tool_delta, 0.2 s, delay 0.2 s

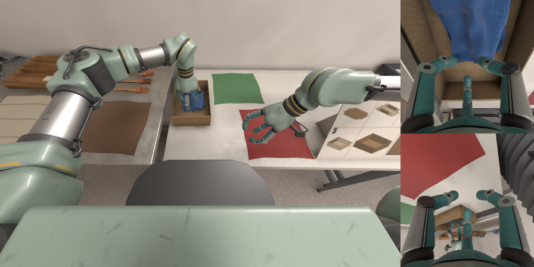R 192 415 274, -42 91 7, -80 -33 -49, 40, tips 0 -28 147, 25 14 147, -24 14 147. L -56 458 472, 0 100 0, 87 0 49, 44, tips 0 30 147, 26 -15 147, -26 -15 147. Base. Head 0 57. Camera 1315, 0 84 54, 100 0 0

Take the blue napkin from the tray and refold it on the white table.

R500500500500500500501i500500500m500500500 L510502502500501470499i500500500m500500500 B500500500
